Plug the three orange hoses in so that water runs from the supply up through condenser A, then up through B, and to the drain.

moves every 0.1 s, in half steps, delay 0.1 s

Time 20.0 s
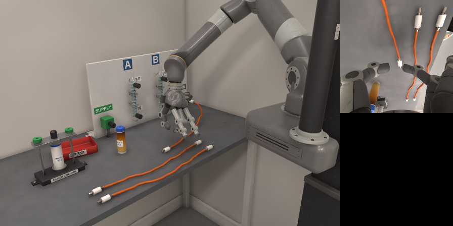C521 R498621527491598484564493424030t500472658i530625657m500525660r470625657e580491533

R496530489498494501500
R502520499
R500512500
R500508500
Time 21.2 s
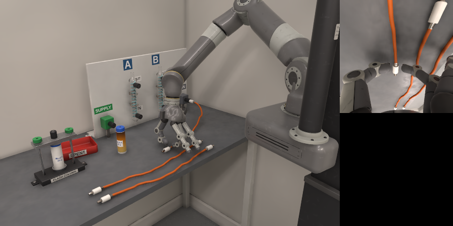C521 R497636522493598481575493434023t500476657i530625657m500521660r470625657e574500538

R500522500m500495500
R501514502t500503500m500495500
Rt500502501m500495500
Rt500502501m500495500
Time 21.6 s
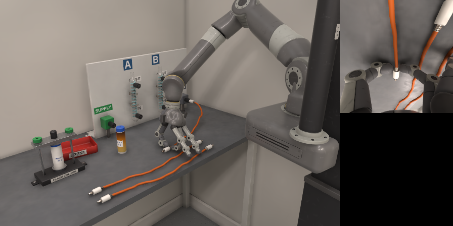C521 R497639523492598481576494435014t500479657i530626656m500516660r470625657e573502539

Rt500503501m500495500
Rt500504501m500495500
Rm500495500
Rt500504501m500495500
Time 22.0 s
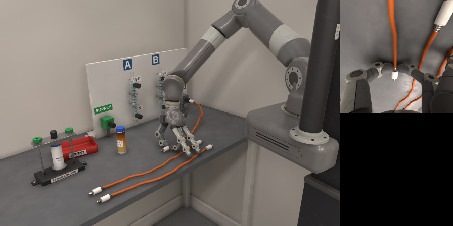C521 R497639523492598482576494435007t500481657i530626656m500511660r470625657e573502539

Rt500500501m500498499
Rt500508496i500495505m500486492r500497502
Rt500515491i500493506m500475482r500494505
Rt500515492i500493506m500476484r500493506
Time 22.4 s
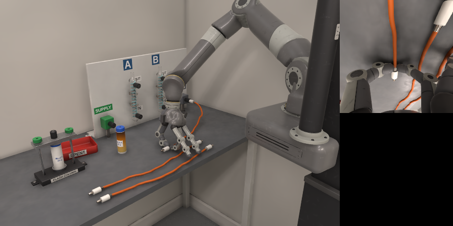C521 R497639523492598482576494435003t500482657i530625656m500509660r470623658e573502539

Rt500512494i500493506m500481487r500492506
R499500498t500510496i500493506m500484490r500492506
R500492500t500508497m500487493r500492506
R501470506501504502500t500506498i500493506m500491495r500494504
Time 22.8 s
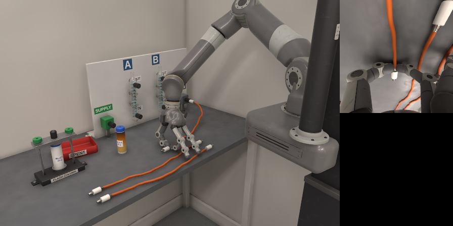C521 R497639522493598481575493435002t500483657i530623658m500508660r470614665e573503539

R503446517501512502500t500504499i500493505m500494497r500498501
R505424532500524500500i500497502r500502498
R506410545502534499500i500498501r500504497
R510408557502542499500i500499501
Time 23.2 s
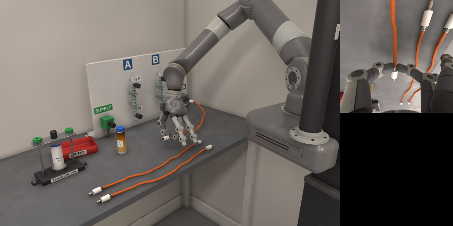C521 R498625528490598483566493425003t500483658i530615664m500509661r470612667e578495536

R513414562501548497500i500499500r500503498
R513424566501554497500i500501500
R513434566501556497500i500501499r500502499
R515444565501554497500r500502499
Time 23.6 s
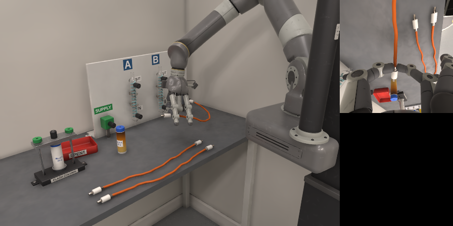C521 R500609540487598488537494407003t500483658i530615665m500509661r470614665e587483529

R516450567501554497500i500503497r500502499
R517456564499556498500
R516460563499556498500
R517462564500554496500
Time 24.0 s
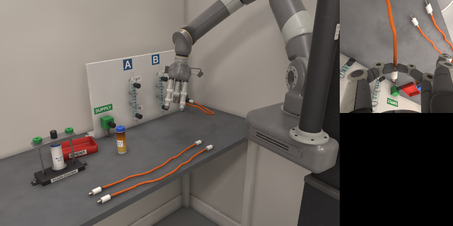C521 R504596556484599495489493401003t500483658i530614666m500509661r470617663e590477523

R517462564500554496500
R514462564501556497500
R516462563501556497500
R510466566499550498500
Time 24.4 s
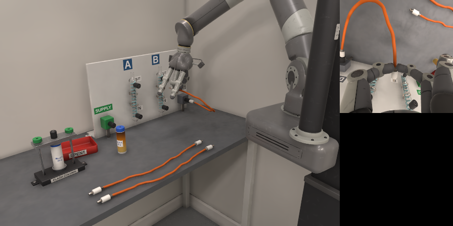C521 R507587571486599501448493415003t500483658i530615665m500509661r470617663e589474520

R498470568499544498500
R489480557499530498500
R481492539499514498500
R482498524
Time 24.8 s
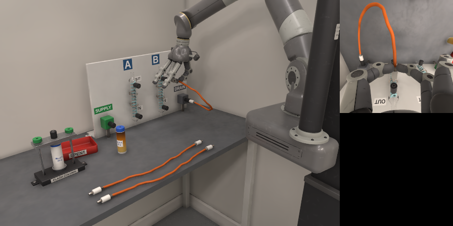C521 R507582584487599503426493433003t500483658i530615665m500509661r470617663e586476522

R487500514
R492500507503498501500i500505496
R495500503r500499500
Ri500504497
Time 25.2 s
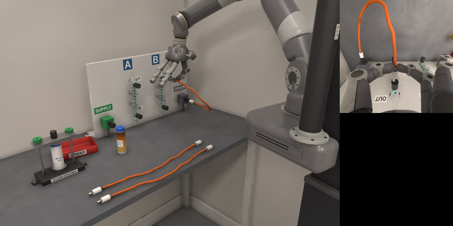C521 R504582587488599504426493433003t500483658i530615665m500509661r470617663e583479524

Rr500498501
hold
hold
hold
R494502506494494494500
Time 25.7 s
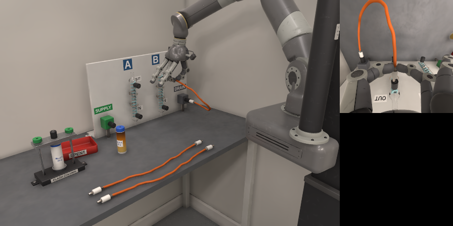C521 R504582587488599504426493433003t500483658i530619662m500509661r470615664e583479524

R490502510490488490500
R488508511492492493500r500499501
R491508508
R495506507
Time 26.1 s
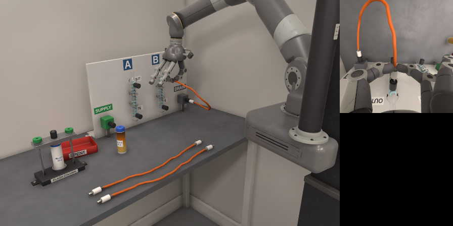C521 R502583589492600498430493429003t500483658i530619662m500509661r470615665e579484528

R493506508
R494506506
R495500503
R496494505m500492496
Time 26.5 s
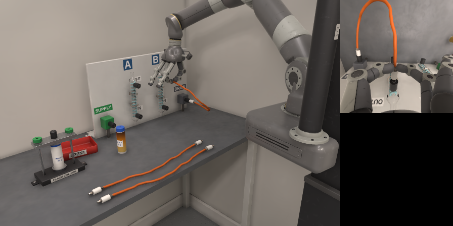C521 R501584590492600498430493429003t500483658i530619662m500509661r470614665e577487529

R495494507t500505498i500499500m500491495r500499501
Rt500506497
Rt500504498m500493496
Ri500498501r500501499
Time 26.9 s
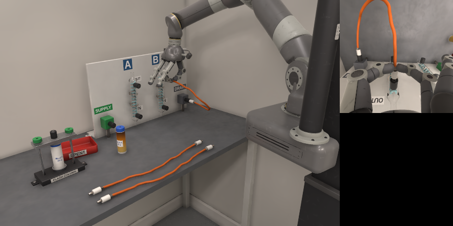C521 R500583591492600498430493429003t500483658i530617663m500509661r470613666e576487529

Ri500499501r500503498
hold
R495498503500502500500i500501500r500503498
R491498505499506498500
R489498509r500502498
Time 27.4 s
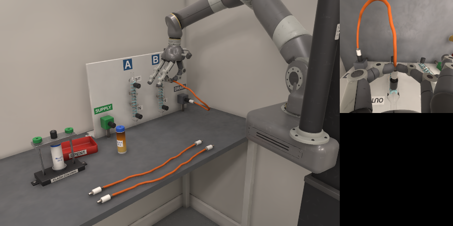C521 R500583591492600498428493430003t500483658i530617663m500509661r470617664e576487529

R486498512i500501499
R488498511
R486496515i500502498r500499500
R483496519i500499500r500499501
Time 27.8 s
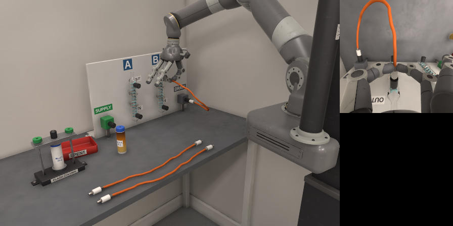C521 R499583592493600497427493432003t500483658i530618663m500509661r470618662e574489530

R480496521
Ri500499501
hold
hold
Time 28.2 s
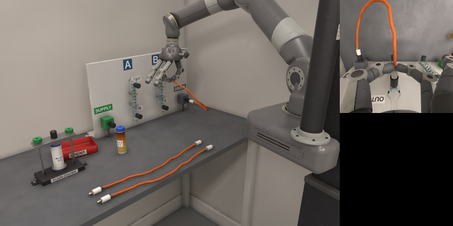C521 R498583593493600497427493432003t500482658i530617663m500509662r470617663e573491531

R482496520
R479494524
R477494525
hold
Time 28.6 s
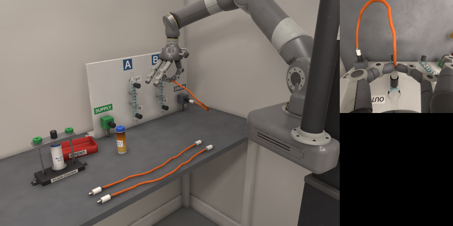C521 R498583593494600496426493433003t500482658i530617663m500509662r470617663e572491531

hold
R488498511501498502500t500503498i500501499m500495496r500501499
R497500502500500500500t500498499i500503497m500503498r500504497
R500500500t500492500i500506495m500513499r500507494e508500502
R500498500t500490501i500507494m500515499
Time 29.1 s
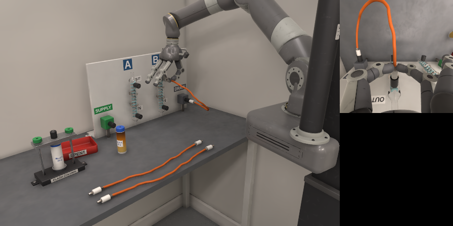C521 R498583592493600496426493433004t500482658i530618662m500510661r470618662e573490530

R508492493t500491500i500505496m500513500r500503497
R516484484t500495500r500504496
R527478471500504500500
R535480457500512500500
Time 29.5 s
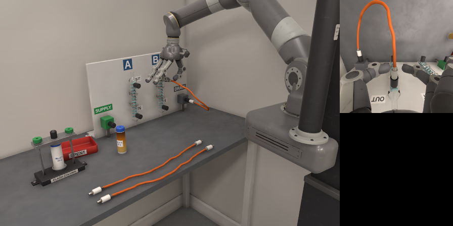C521 R500582591494600496426493433028t500473658i530625657m500524660r470621660e576488530

R537496439503530501500
R536516423504548502500
R533532421505554504500
R531542426506554503500
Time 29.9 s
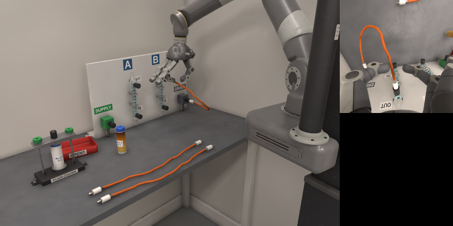C521 R508581578492600500413493451030t500472658i530625657m500525660r470621660e583475519

R528550428505556501500
R523552429504556500500
R522556430504554500500
R520558431504554500500
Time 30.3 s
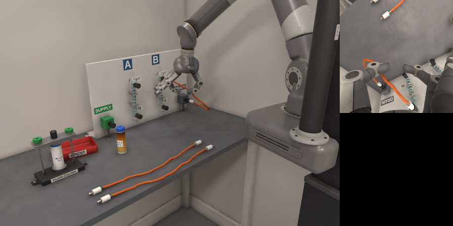C521 R514592562492599509401493491030t500472658i530625657m500525660r470621660e583466507

R520558431506556499500
R520560431506556499500
R519560433505556497500
R519562433505556497500
